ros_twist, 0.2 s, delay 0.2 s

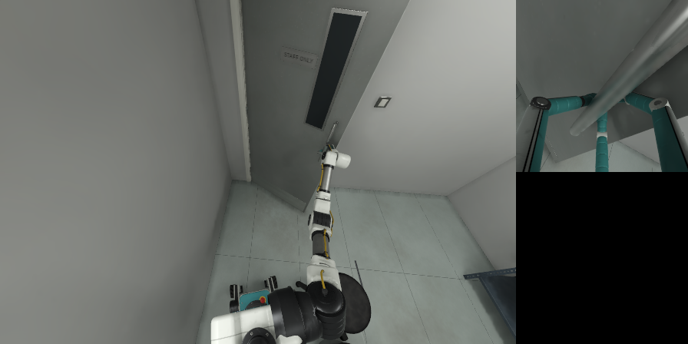R 847 -626 1027, 81 -18 -56, -21 -98 0, 6, tips 0 -9 199, 8 5 200, -9 5 200. Base. Head -10 52. Camera 72 -17 1903, 60 -10 -79, -17 -99 0

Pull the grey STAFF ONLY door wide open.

twist: {linear: {x: -0.027, y: 0.036, z: 0.000}, angular: {x: -0.04, y: -0.03, z: -0.06}}
gripper: {position: 0.003}
thumb: {thumb_x: 0.000, thumb_y: -0.007, thumb_z: 0.007}
index: {index_x: 0.000, index_y: 0.000, index_z: 0.000}
middle: {middle_x: 0.002, middle_y: 0.002, middle_z: -0.005}
cmd_vel: {linear: {x: 0.000, y: 0.000}, angular: {z: 0.00}}
head: {pan: 0.00, tilt: 0.00}
